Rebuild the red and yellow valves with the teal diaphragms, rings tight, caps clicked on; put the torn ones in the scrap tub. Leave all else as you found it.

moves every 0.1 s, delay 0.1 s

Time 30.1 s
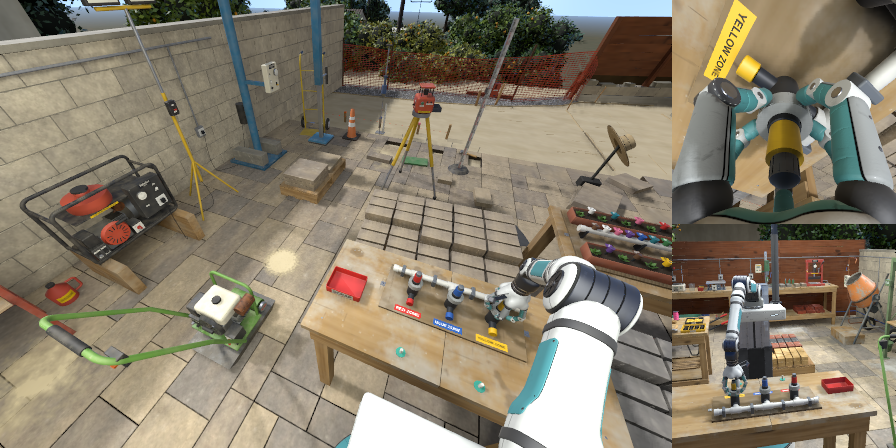C543 R663722365500600500556500583051t500467646i532490646m519528646r480527646l469490646e612595303

R499497499500447500500
R499497499500447500500
R499497499500447500500
R499497499500447500500t500520491i471510485m485475486r518477485
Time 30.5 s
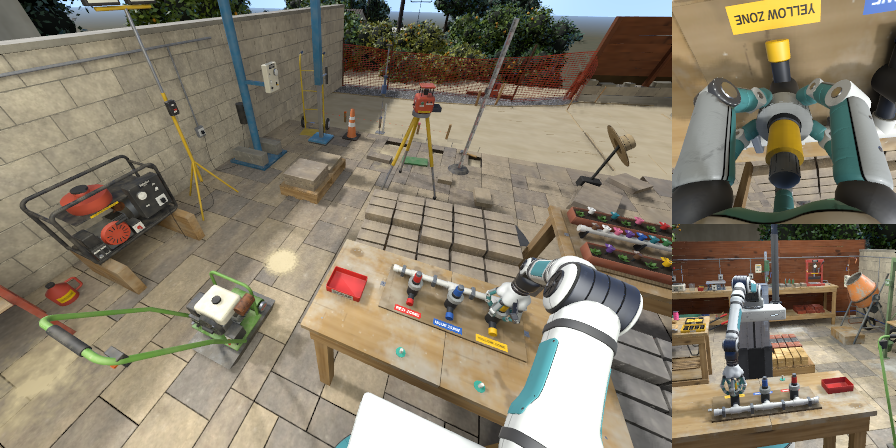C543 R663722365500600500481500598051t500467646i532490646m519528646r480526646l469490646e613595303

R499497499500446500500
R499496499500446500500
R499496498500447500500
R499496498500447500500
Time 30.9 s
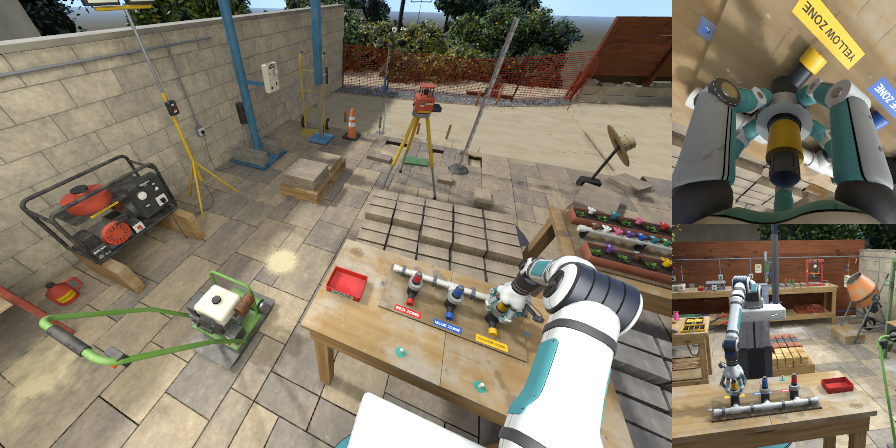C543 R663722365500600500417500555051t500467646i532489646m520528646r480527646l469490646e613595303

R499496498500447500500
R499496498500447500500i472510485m486475486r517477486l526509487
R499496498500447500500
R499496498500454500500
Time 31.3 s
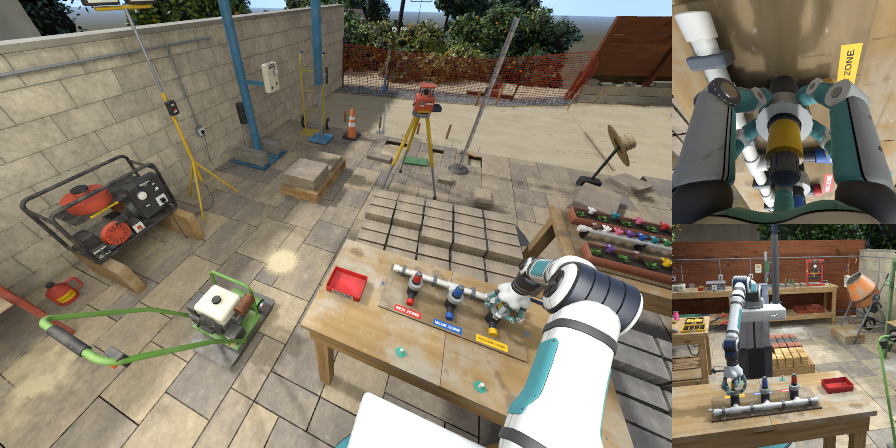C543 R663722364500600500402500480051t500467646i532489646m520527646r481527646l469490646e612595303

R499499499500466500500
R500500500500480500500
R500500499
hold
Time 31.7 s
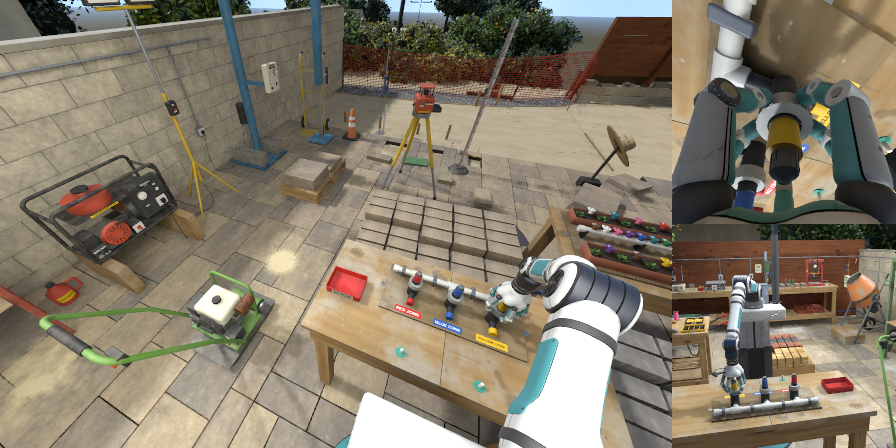C543 R663721365500600499420500441051t500467646i532489646m520527646r481527646l469490646e613594303

hold
Rt500519492i473511487m486477488r516478487l525507488
Rt500509497i486505495m493488495r508489495l512504495
Rt500499500i499500500m500499500r500499500l500501500
R500500499i500500499m500501500r500501500l499500500
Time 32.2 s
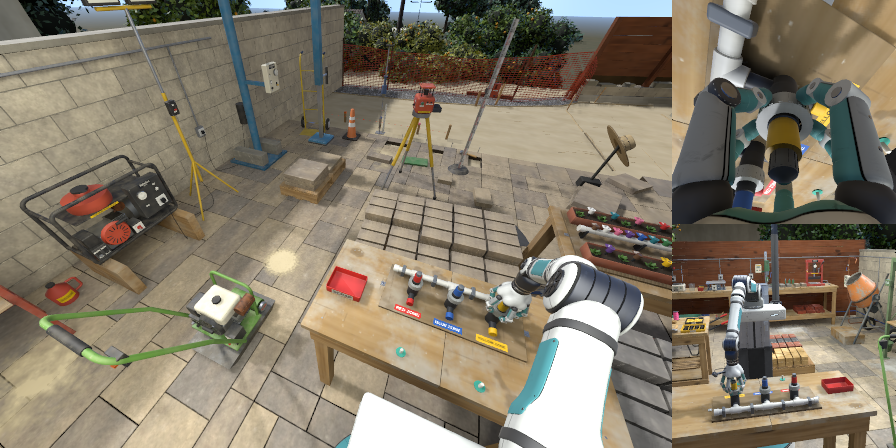C543 R663721365500600500419500441051t500466646i533489646m520528646r481527646l469490646e613594303

Ri500500499
Rt500500499i500500499m500500499r500500499l500500499
Rt500499500i501500500m501501500r500501500l500500499
Rt500495500i505499500m503504500r497504500l495498500
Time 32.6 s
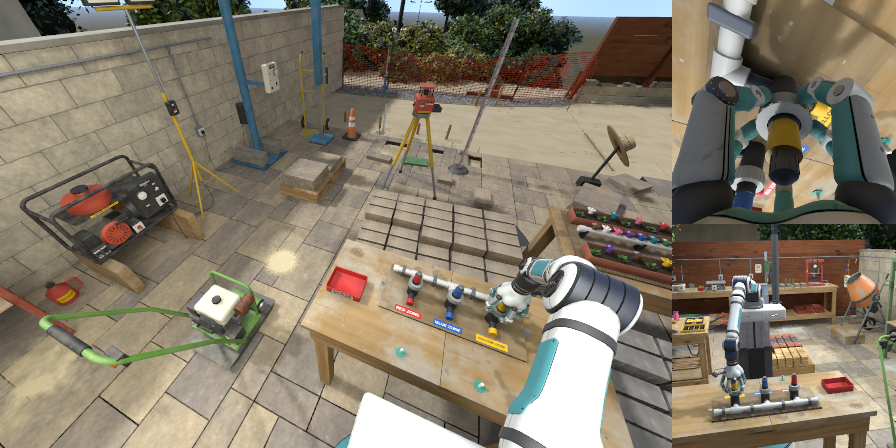C543 R663722365500600500419500441056t500464646i534488646m521529646r479529646l466489646e613595303

Rt500491500i508498500m505507500r494508500l491497500
Rt500493500i506498500m504505500r495506500l492497501
hold
Rr499501500l499500500
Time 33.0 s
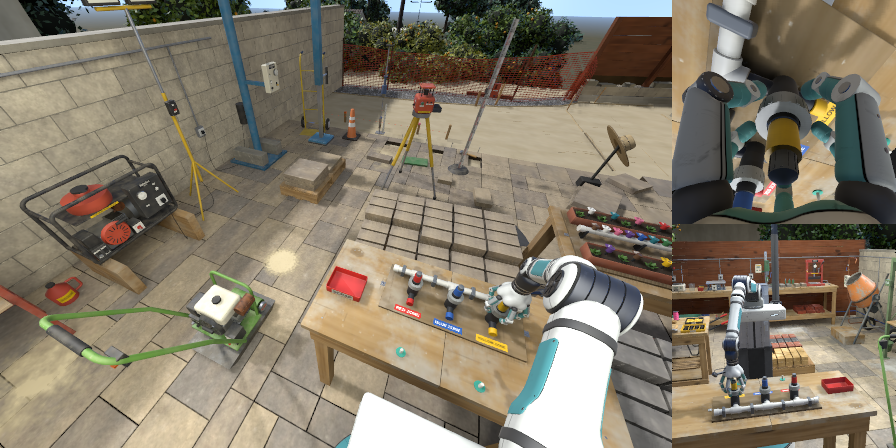C543 R663722365500600500419500441070t500457646i541487646m525535646r475535646l459487646e613595303

hold
R499494499500505500500
R499487499500513500500
R499482499500518500500
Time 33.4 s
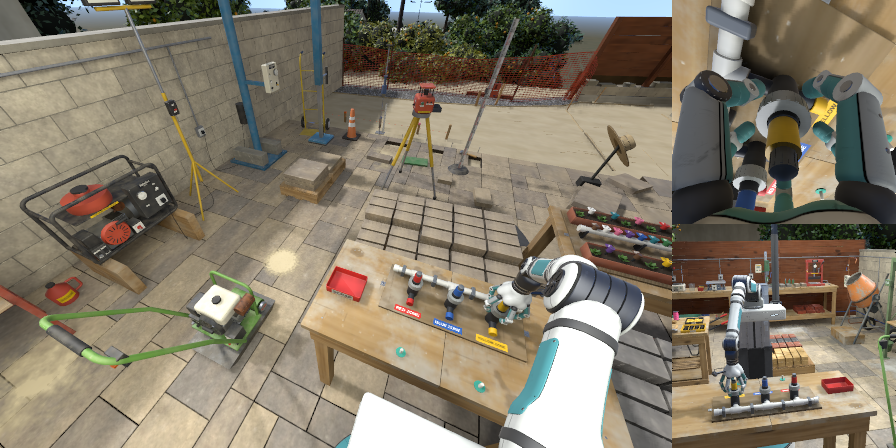C543 R663720365500600500416500445072t500456646i542486646m526535646r474535646l459487646e613594303

R500481499500519500500l500500501
R500486500500526500500i500500501
R500493499500536500500
R499498499500543500500
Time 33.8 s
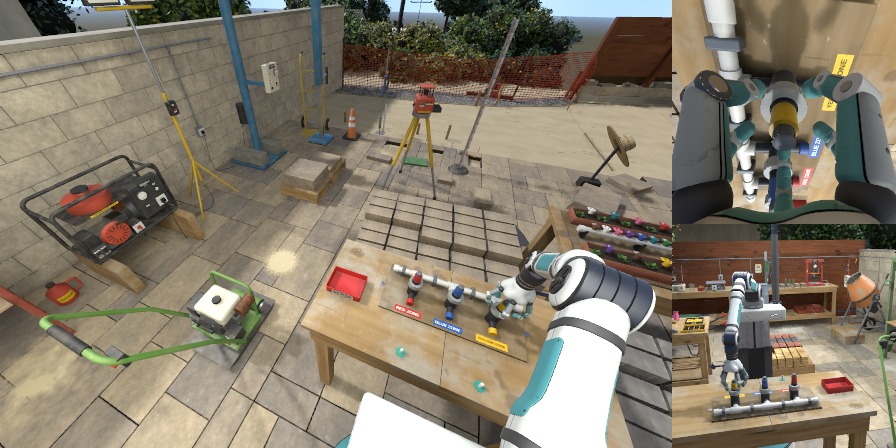C543 R663714365500600500402500478072t500456646i542486647m526535646r474535646l458486647e612589302

R500499499500545500500t500499501l501500500
R500499499500545500500t500503501i496502500m498498501r502497501l504501500
R500499499500545500500t500506500i493503499m496495500r504495500l507502499
R499499499500545500500t500510500i490503500m494492500r506492500l510503500
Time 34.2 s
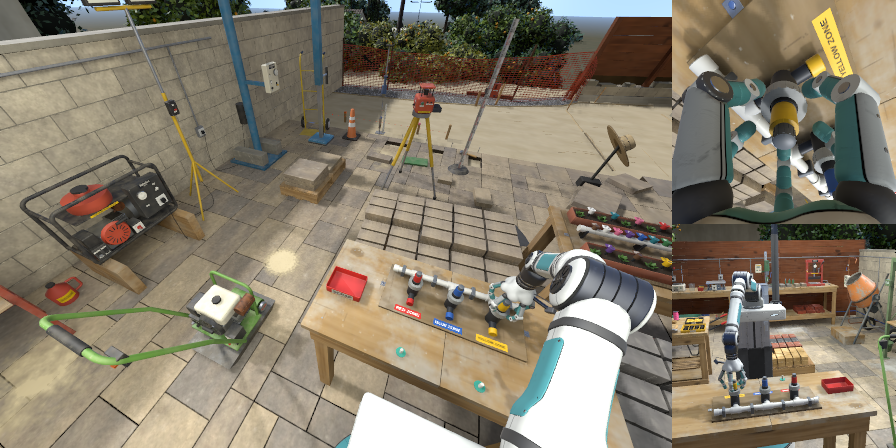C543 R663714365500600500410500543070t500457647i540487647m525534647r475534647l460487647e612589302

R499499499500545500500t500511500i489503500m494491500r507491500l511504500
R499499499500542500500t500511500i489503500m493491500r507490500l511504500
R500499499500537500500t500511500i489504500m493491500r507490500l511504500
R500499499500529500500t500511500i489504500m493490500r507490500l511504500
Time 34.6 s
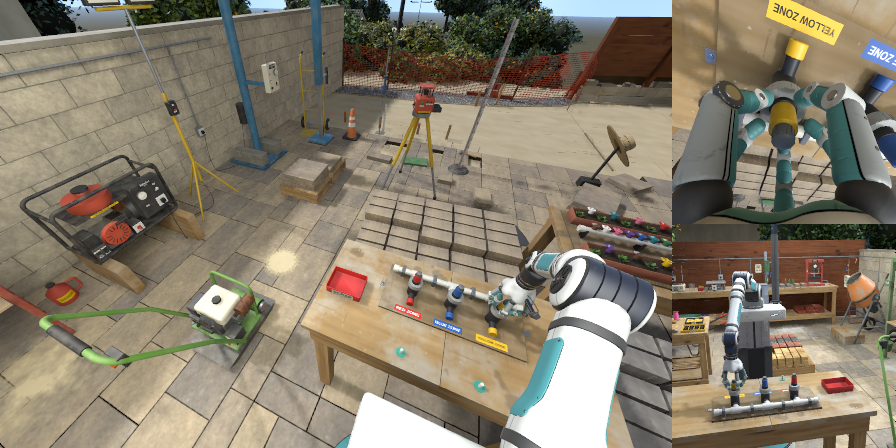C543 R663714365500600500454500589044t500470647i528491647m518525647r482524647l473491647e612589302

R500499499500520500500t500505500i494502500m496494500r504495500l506502500
R500499499500511500500t500505500i494502500m497496500r504495500l505502500
R499499499500505500500t500503499i496501498m498497498r503497498l504501498
Rt500511494i485505491m492488492r509487491l515505491
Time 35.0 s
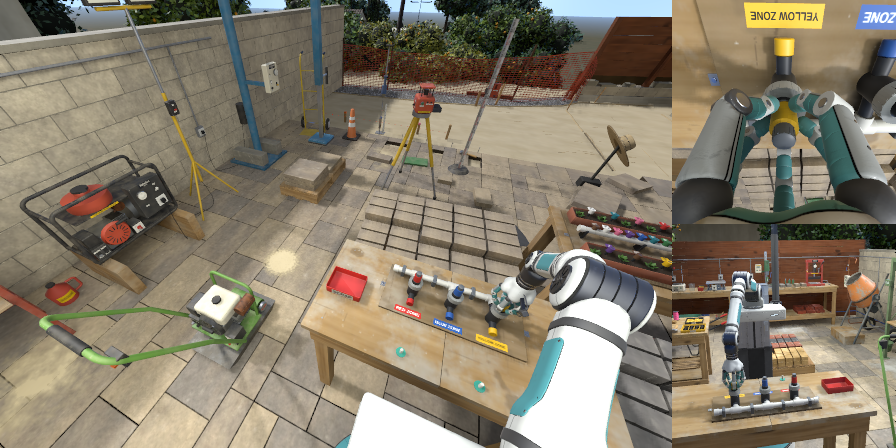C543 R663714365500600500478500598028t500478647i521493648m513518647r487517648l480494648e612589302

Rt500517490i475508484m486480485r515479484l525508484
R500499499t500520488i471509480m483478482r517476481l528509481
hold
R500495499m484479483r515477482
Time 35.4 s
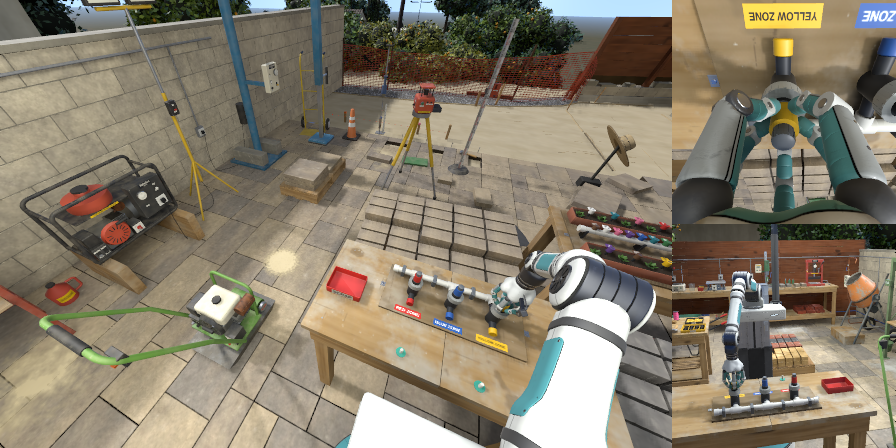C543 R663714365500600500479500598023t500480646i519494646m511516645r489516646l482494646e612589302

R500490499i472508481
R500483499
R499477498
R501474496
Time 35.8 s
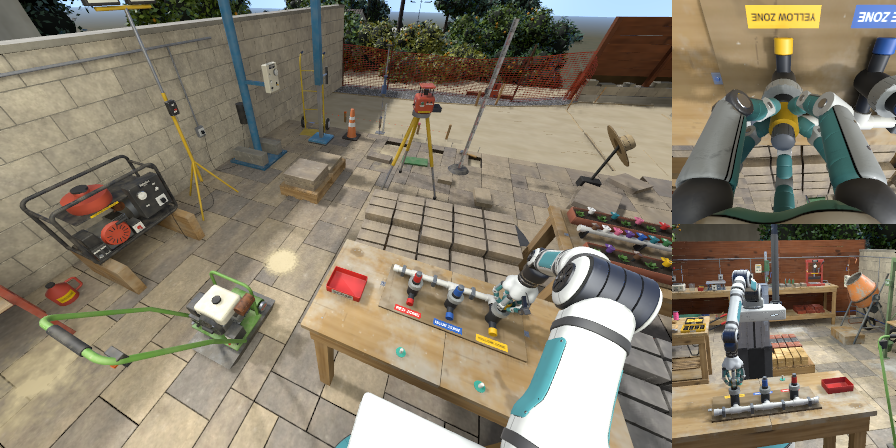C543 R663709365500600500479500598023t500480646i519494646m511516645r489516646l482494646e611587301

R502476493
R507486483
R513497470
R517511461
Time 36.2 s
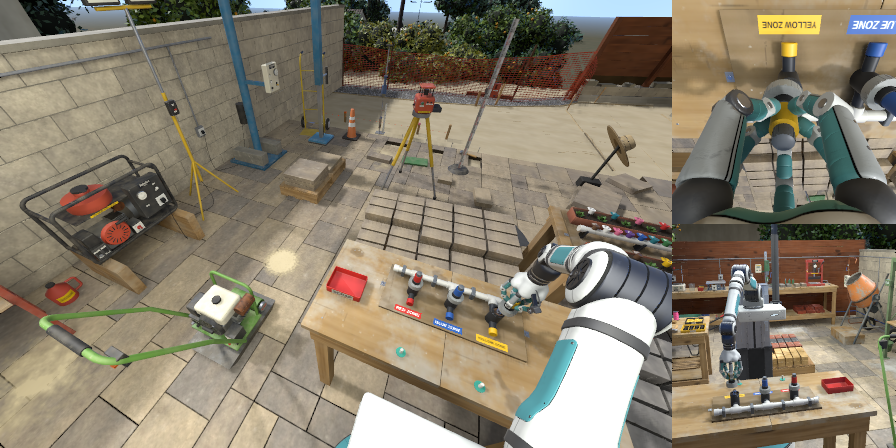C543 R665702360500600500479500598023t500480646i519494646m511516645r489516646l482494646e611580298

R518523459
R515535463
R512542471
R508542482
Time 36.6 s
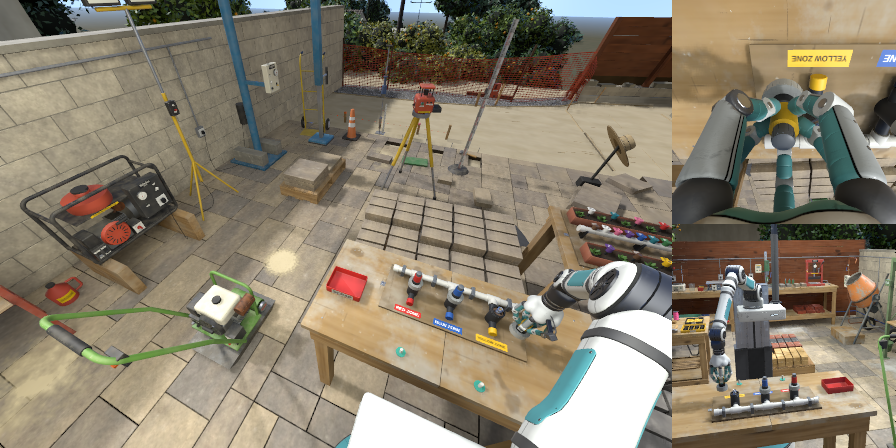C543 R672714344499600500479500598023t500480646i519494646m511516645r489516646l482494646e616581293

R503539491
R500529497i472507481m485479484l526510481
R499519499
R499509499
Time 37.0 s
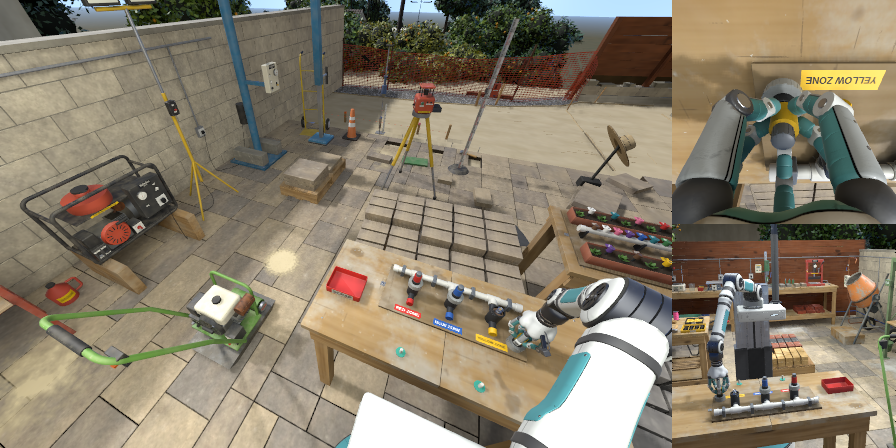C543 R674729341499600500479500598023t500480646i519494646m512516645r489516646l482494646e621592294

hold
hold
Rt500514493i479505488m489485490r510483489l519507489
Rt500504498i494502497m497495497r503495497l506502497
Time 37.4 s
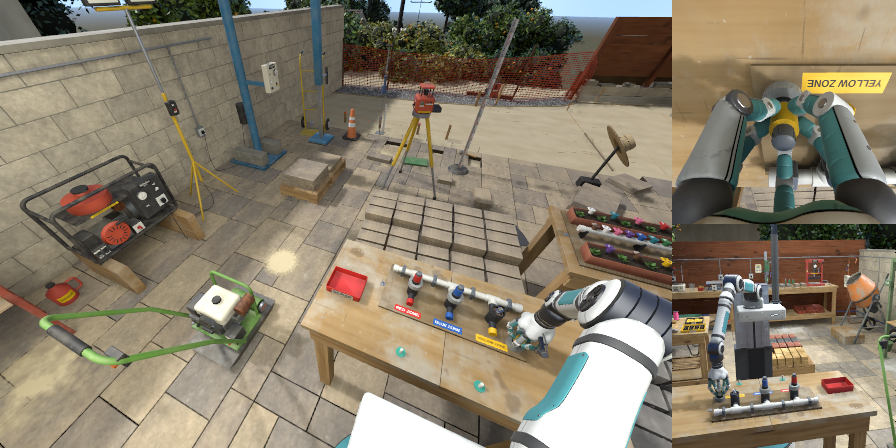C543 R674731341500600500479500598023t500480646i519494646m512516645r489516646l482494646e622593294

Rt500499500i501500500m500501500r500501500l499500500
hold
Rt500499500m500500499r500500499
Ri500500499m500500499r500500499l500500499
Rt500497499i503499499m502502499r498502499l498499499
Rt500495500i505498500m503504500r496504500l494498500
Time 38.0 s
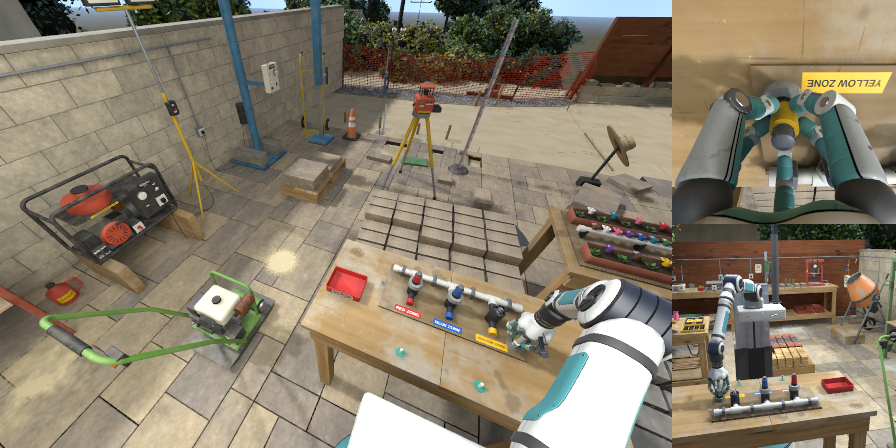C543 R674731341500600500479500598028t500478646i521494647m513518645r488518646l479494646e622593294

Rt500495500i505498500m503505501
Ri503499501m502503502
R500497500t500498500i502499500m502503501r498502500l497499500
R500490500r499502500l498499500
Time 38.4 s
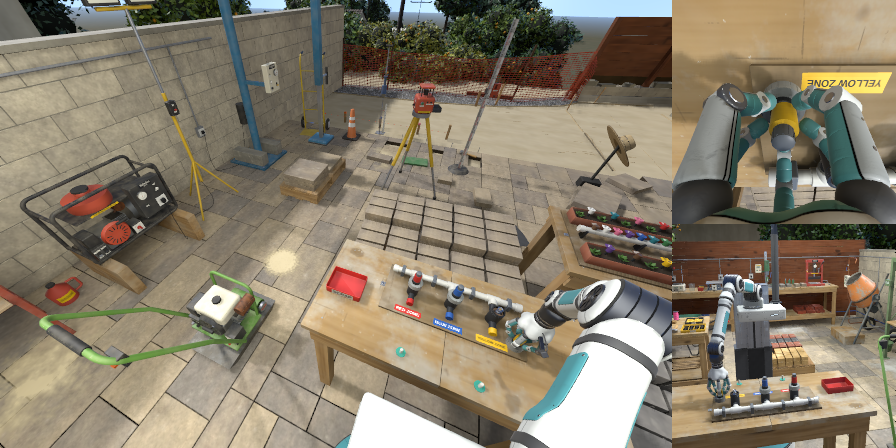C543 R674731341500600500479500598038t500473646i526492646m516522646r484522646l474492646e622593294

R499480499
R499471499
R499469500t500501500i499500500m499499500r500499500l501500500
R497473505t500504500i496501500m497496500r502497500l504501500
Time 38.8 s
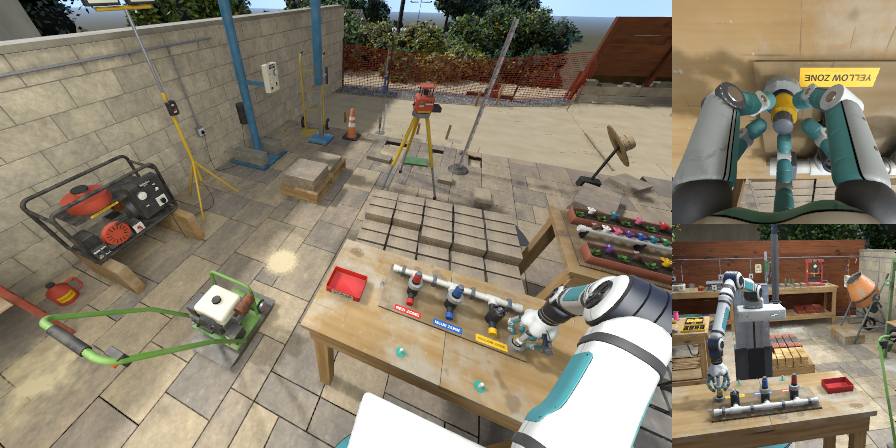C543 R673724341500600500479500598041t500472646i527491646m517523646r483523646l472491646e620588293

R493479513
R488482526t500501500i499500500m499499500r501499500l501500500
R483484536t500505498i492503497m495493497r504494497l508503497
R481486541t500500501i499500500m500499500r500500501l501501500
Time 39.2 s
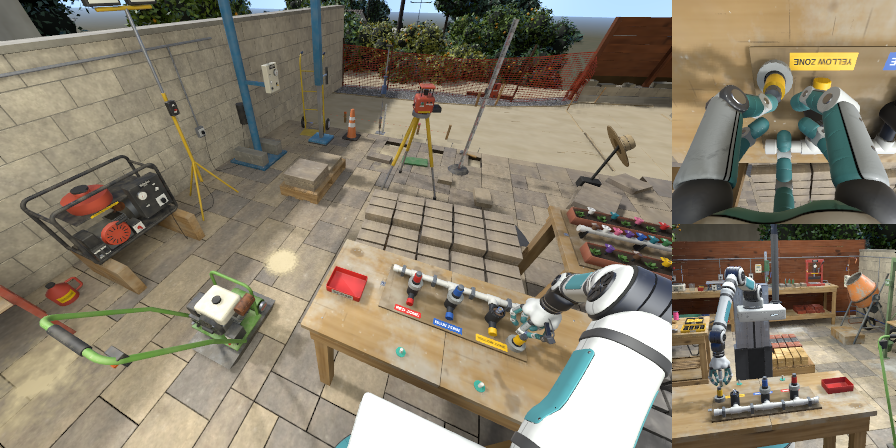C543 R671714347500600500479500598035t500475646i524492646m515520646r485521646l475492646e617583294

R482490538t500503499i495502498m497496498r503496499l505502498
R486495528t500510495i487504493m491488493r508488493l513504493
R491499518t500499501i502499501m501502501r499501501l498499501
R496500508i506498503
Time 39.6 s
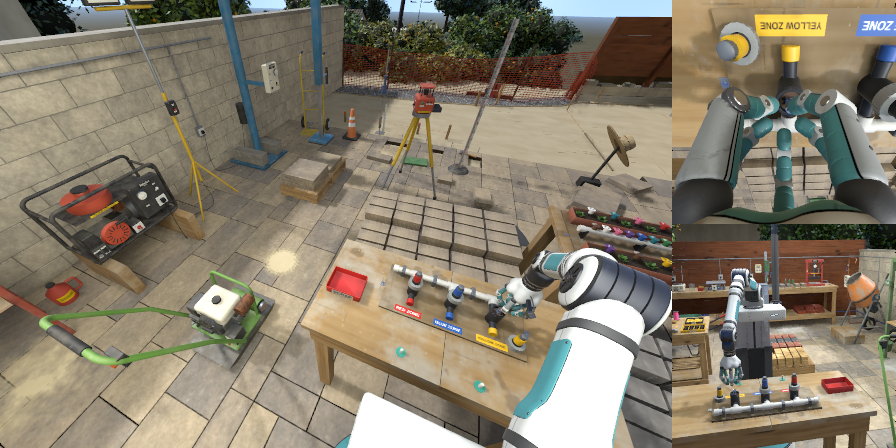C543 R664710362500600499479501598022t500480644i517494643m511515644r489516644l482494643e612586300

hold
Rm503504502l496499502
Rt500499500
R500501499
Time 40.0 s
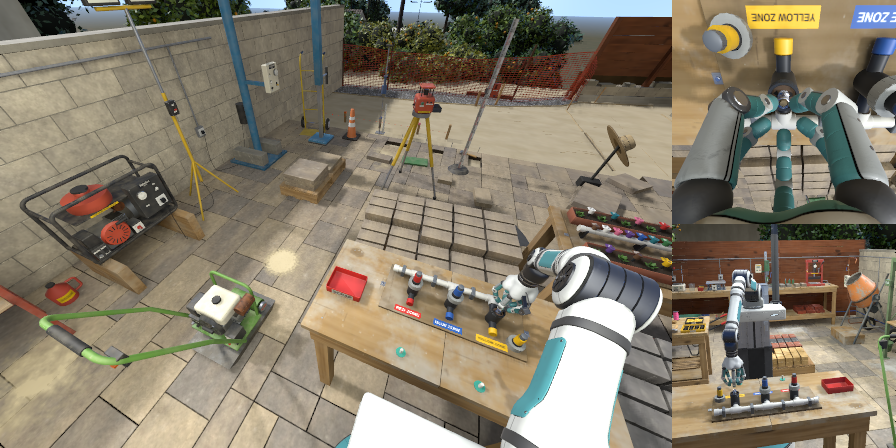C543 R663710365500600500479500598032t500476647i522492646m514519646r486520646l477493646e611587301

R500511499
R500521499t500503500i499501500m499498500r501499500l502500500
R500525499t500506500i495502500m497496500r503496500l505501500
R500522499t500509500i492503500m495493500r505493500l508503500
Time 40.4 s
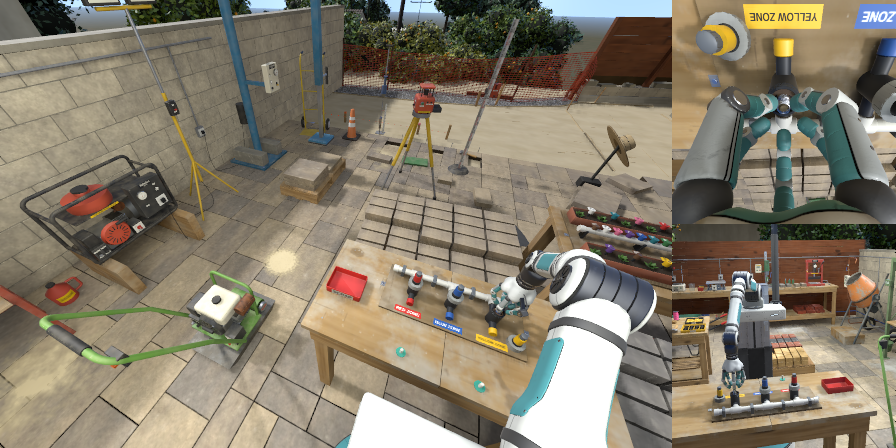C543 R663715365500600500479500598032t500476647i523492646m514519647r485520647l477493646e612590302

R500512499t500505500i490503500m494492500r507491500l510503500
R499503499t500505500i495501500m497495500r503496500l505502500
Rt500505500i495502500m497496500r503495500l505502500
Rt500505497i494502496m496495496r504495496l506502496
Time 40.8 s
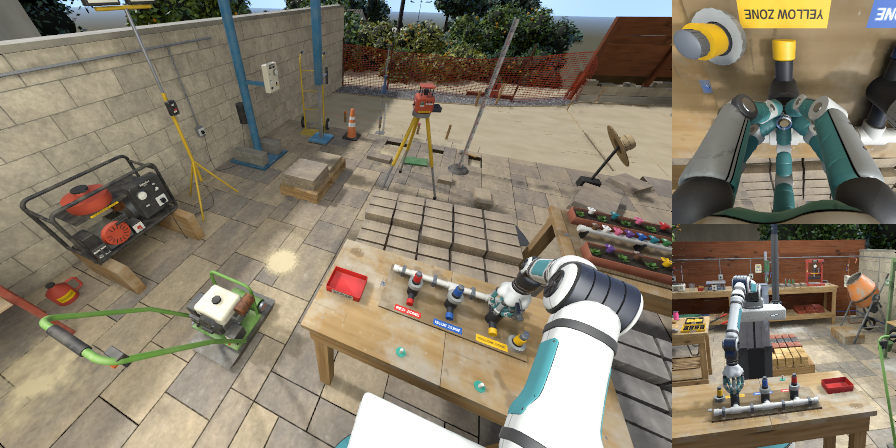C543 R663721365500600500479500598016t500484647i515495647m509513647r491513647l485495647e613595303

Rt500509494i487504491m491489491r509488491l513504491
R500498499t500512492i483505488m489484487r511485487l517505488
R500490499m490486489
R500481499r510487490l515506490
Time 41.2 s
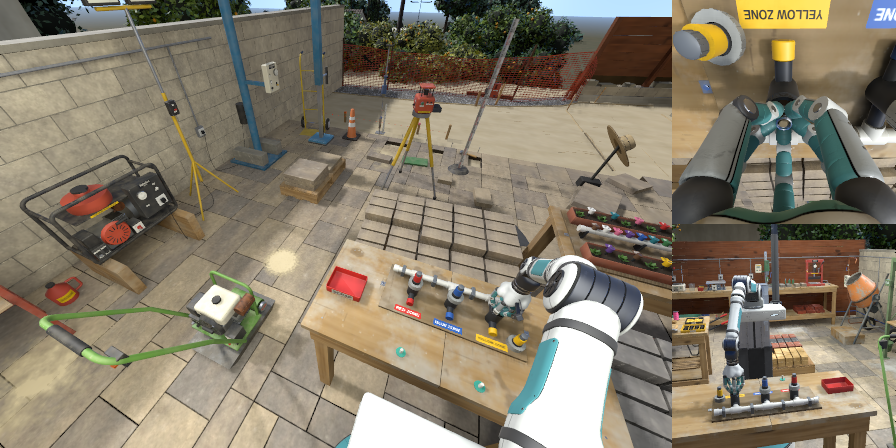C543 R663721365500600500479500598012t500486646i514496646m508511646r492511646l487495646e613594303

R500475499
R498475498
R491485496
R483498493
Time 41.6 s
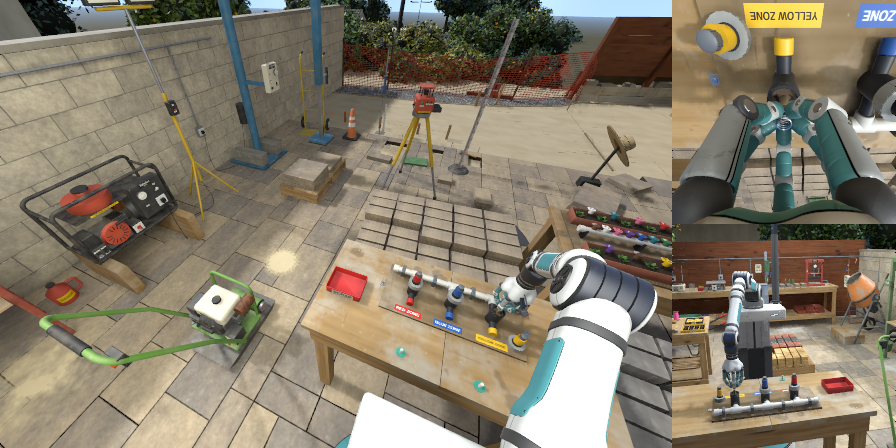C543 R663712365500600500479500598012t500486646i514496646m508511646r492511646l487495645e611588302

R473510489
R466519486
R462526485
R463530485
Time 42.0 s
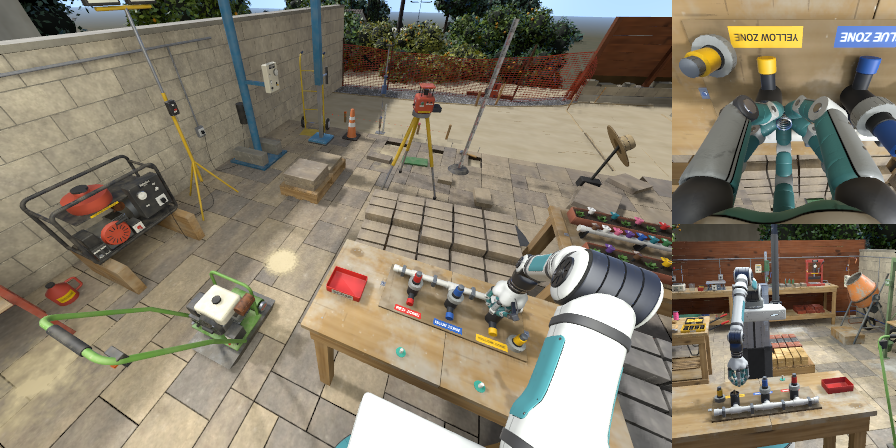C543 R652716361500600500479500598012t500486646i514496646m508511646r492511646l487495645e608583302

R468531486
R474529489
R485526493
R494523496
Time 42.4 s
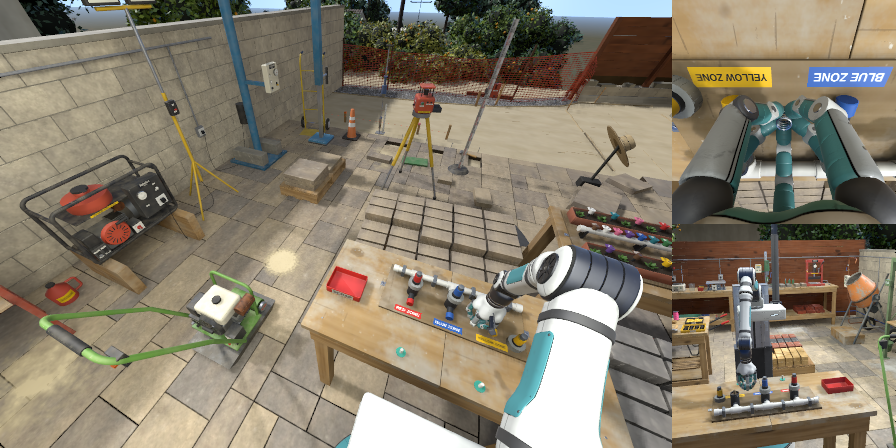C543 R639729356500600500479500598012t500486646i514496646m508511646r492511646l487495645e605584305

R499518498
R500512499
R500506499
hold
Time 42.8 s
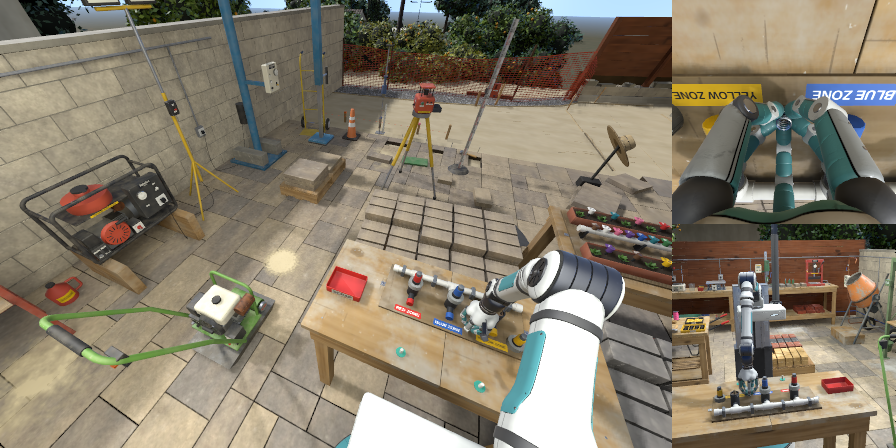C543 R637737355500600500479500598012t500486646i514496646m508511646r492511646l487495645e605590307

hold
hold
Rt500512493i484504490m489487490r510488491l514506491
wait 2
R501499499
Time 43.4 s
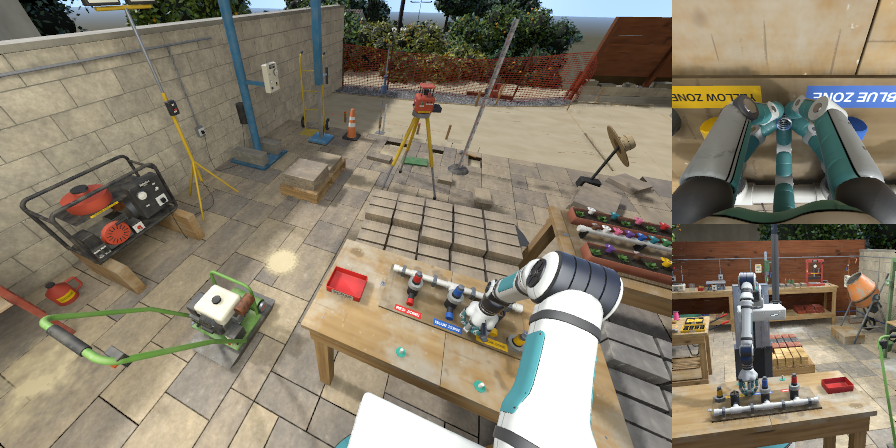C543 R637738355500600500479500598012t500486646i514496646m508511646r492511646l487495646e605591307

hold
R500499499
hold
Rt500509495i488502493m493491493r507491494l510505494
Rt500503498i496501498m498497498r502497498l503501498
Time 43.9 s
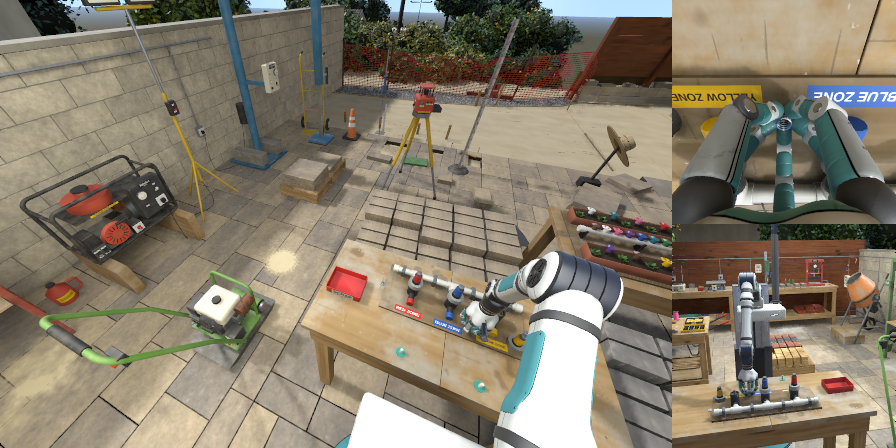C543 R637738355500600500479500598012t500486646i514496646m508511646r492511646l487495646e606591307

Rt500499500i501500500m500501500r500501500l500499500
Rl500499500
Rt500499500i501500500m500500499r500500499l499500500
Rt500499500m500500499r500500499
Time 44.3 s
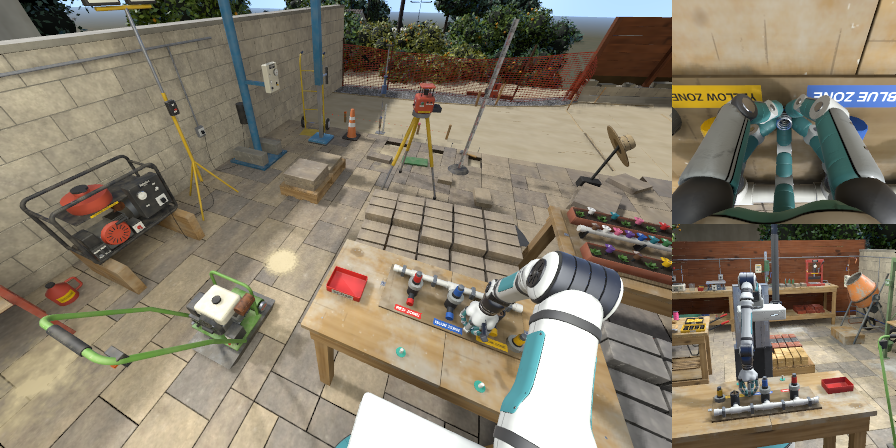C543 R637738355500600500479500598016t500484646i516496646m509513646r491513646l485495646e606591307

Rt500497500i503499500m502502500r498502500l497499500
Rt500495500i504498500m503504500r497504500l495499500
Rt500497500l497499500
Rt500498500l497499500
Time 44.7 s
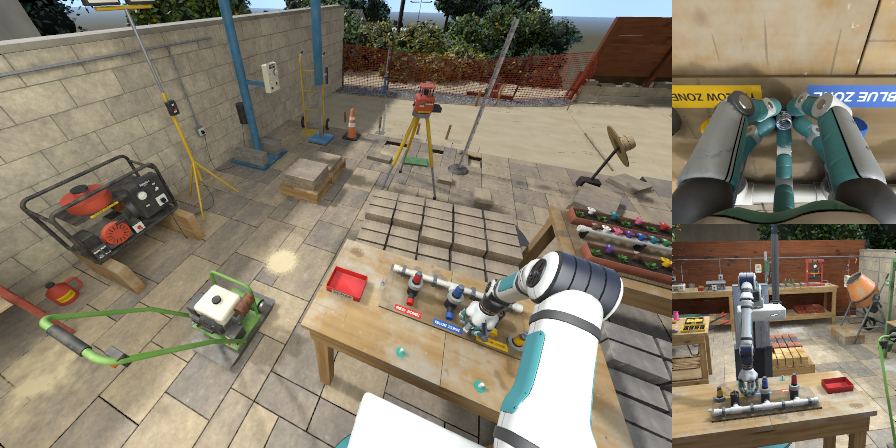C543 R637738355500600500479500598023t500480646i518494646m511515646r489515646l482494646e606591307

R500497499t500498500i502499500m501502500l498499500
R500489499t500497500i503499500m502502500r498502500l497499500
R500481499m501502501r498502501
R502473500
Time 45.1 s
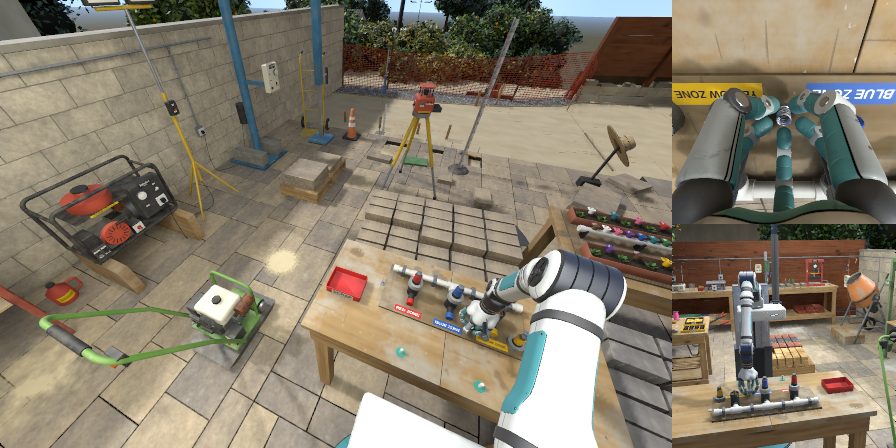C543 R637735355500600500479500598028t500477646i521493646m513518646r487518646l479493646e605589307

R507470502t500502501i499500501m499500501r501499501l501501501
R518468506t500502499i497501499m498497498r502497498l503501499
R530470510t500507497i490503496m494492495r506492495l509503496
R539473514t500501500i499500500m499499500r501499500l501500500
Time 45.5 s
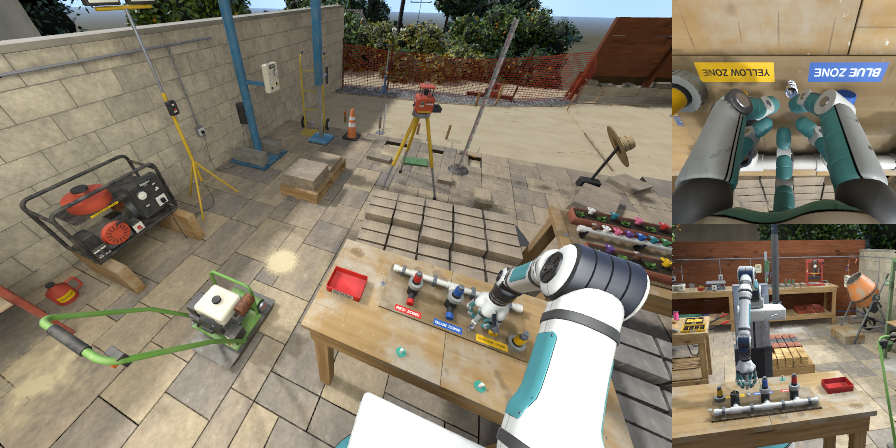C543 R643722357500600500479500598026t500479646i520493646m512517646r488517646l480494646e605582304

R541478515r499502502
R538484514
R532493511m501502501
R521503506
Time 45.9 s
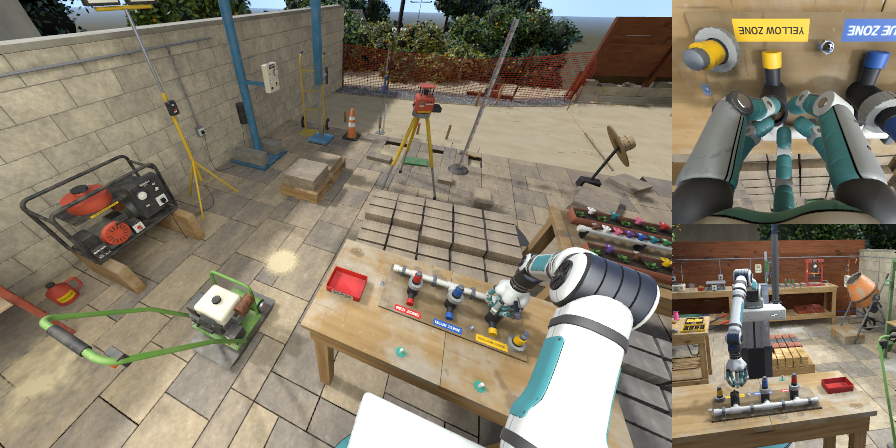C543 R659714364499600500479500598025t500479647i520493646m511516646r488517646l481494646e609586302

R510512502t500502500i499501500m499499500r501498500l501501500
R502516501t500505500i495502500m497495500r503495500l505502500
R500516500t500505500i492503500m495493500r505493500l508503500
R499510499t500505500i495501500m497496500r503496500l504501500
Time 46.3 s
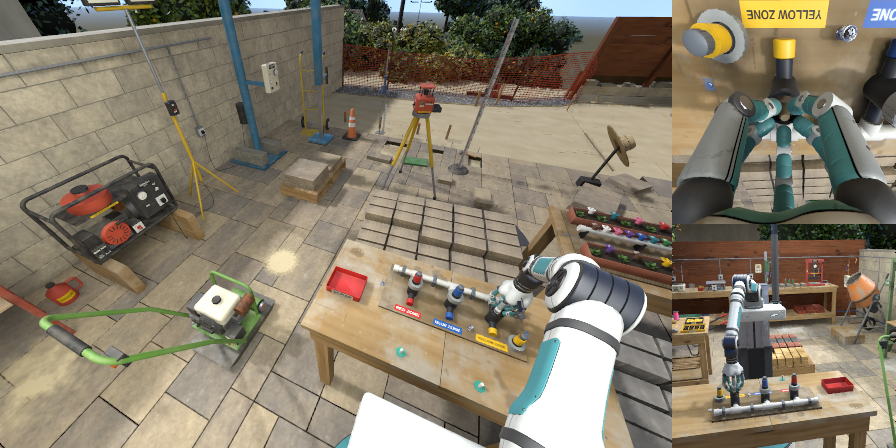C543 R663720365499600500479500598020t500483647i517494647m510515647r489514647l483495647e612593303

R499504499t500505500i495502500m497495500r504495500l505501500
Rt500505500i496501500l504501500
R500499499t500503498i494502497m497495497r504495497l506502497
Rt500507495i488504493m492490492r508490492l512504493
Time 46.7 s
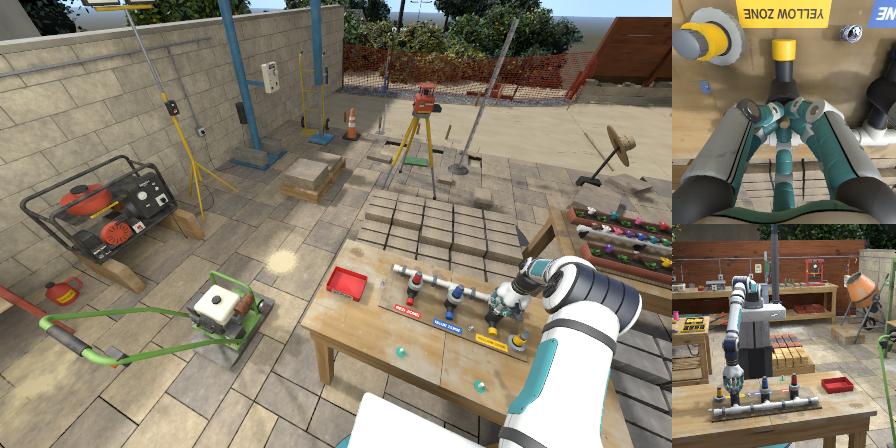C543 R663722365500600500479500598010t500487647i512496647m508510647r493510648l488496647e613595304

Rt500512492i482506488m489485487r511485487l517506488
R500497499m490486489
R499489499i484506489
R499479499r510487490
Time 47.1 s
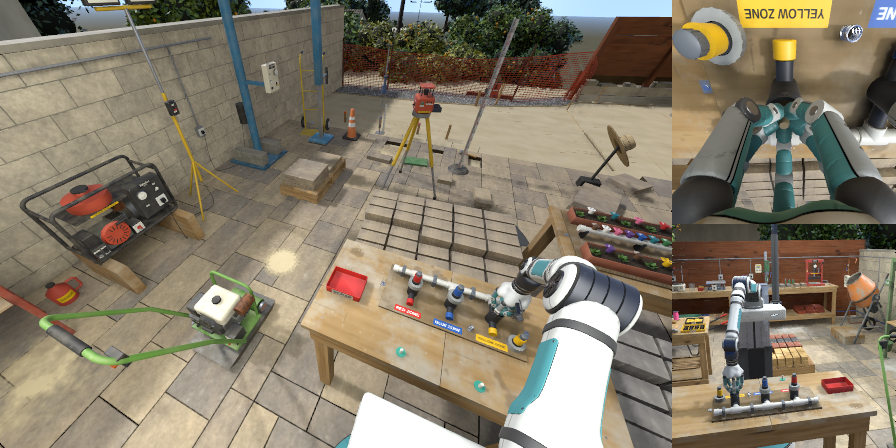C543 R663721365500600500479500598006t500488646i511496646m506509646r494509646l489496646e613595303

R496470500
R491465501
R478463505
R465465509
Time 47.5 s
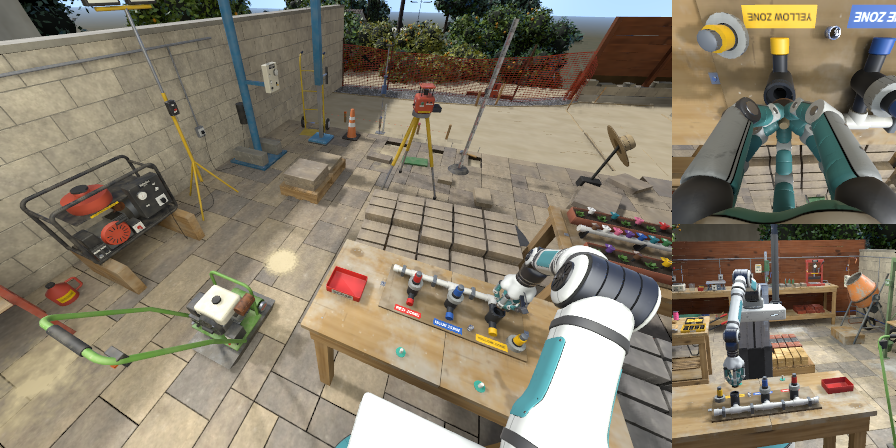C543 R660708366500600500479500598006t500488646i511496646m506509646r494509646l489496646e610586302

R454472512
R449480513
R446488514
R446492514
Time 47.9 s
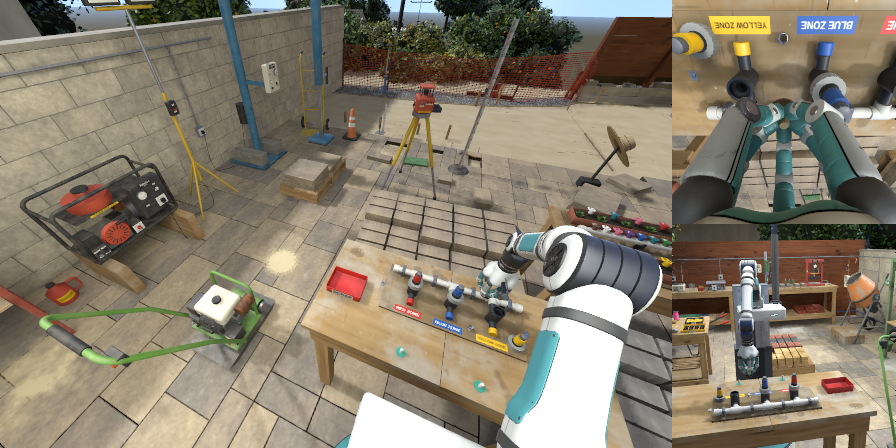C543 R641698371500600500479500598006t500488646i511496646m506509646r494509646l489496646e600574302

R446496513
R446498513
R445501514
R445503514
